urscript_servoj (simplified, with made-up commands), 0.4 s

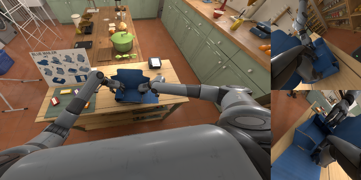R joints 34 55 -72 102 65 -29 -28, 491 -123 799, 13 -3 -99, 24 97 0, 0, tips 16 36 123, 24 48 124, 6 51 124, -13 53 120. L joints 19 26 -28 95 70 -78 -62, 494 76 864, -1 -10 -99, 7 99 -10, 47, tips 16 -15 124, 26 -78 124, 6 -80 124, -15 -78 121. Torso joints 754. Head -8 59. Camera 113 -9 1493, 51 -7 -85, -14 -99 0
right: servoj([0.6016, 0.9660, -1.2483, 1.7792, 1.1337, -0.5068, -0.4946])
right: rq_move(255)
right: set_thumb([0.016, 0.036, 0.123])
right: set_index([0.024, 0.048, 0.124])
right: set_middle([0.006, 0.051, 0.124])
right: set_ring([-0.013, 0.053, 0.120])
left: servoj([0.3372, 0.4617, -0.4820, 1.6545, 1.2282, -1.3566, -1.0907])
left: rq_move(129)
left: set_thumb([0.016, -0.015, 0.124])
left: set_index([0.026, -0.078, 0.124])
left: set_middle([0.006, -0.080, 0.124])
left: set_ring([-0.015, -0.078, 0.121])
set_torso([0.754])
set_head([-0.1400, 1.0267])

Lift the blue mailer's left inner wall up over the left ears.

right: servoj([0.6064, 0.9454, -1.2599, 1.7389, 1.1582, -0.5029, -0.5202])
right: set_thumb([0.023, 0.074, 0.102])
right: set_index([0.022, 0.026, 0.112])
right: set_middle([0.006, 0.039, 0.117])
right: set_ring([-0.013, 0.049, 0.118])
left: servoj([0.3531, 0.4404, -0.5151, 1.5711, 1.1999, -1.3224, -1.1227])
left: rq_move(131)
left: set_thumb([0.017, -0.015, 0.124])
left: set_index([0.027, -0.078, 0.125])
left: set_middle([0.006, -0.078, 0.125])
left: set_ring([-0.016, -0.078, 0.121])
set_torso([0.752])
